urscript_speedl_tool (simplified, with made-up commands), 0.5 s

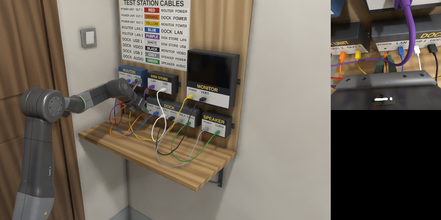R -99 518 1276, 44 70 56, 79 0 -62, 11. Base. Camera 1426, 0 37 93, 100 0 0

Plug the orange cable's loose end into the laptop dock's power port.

speedl(in_tool([0.012, 0.001, 0.013, 0.00, -0.02, 0.00]), a=5)
rq_move(255)
set_base([0.000, 0.000, 0.000])
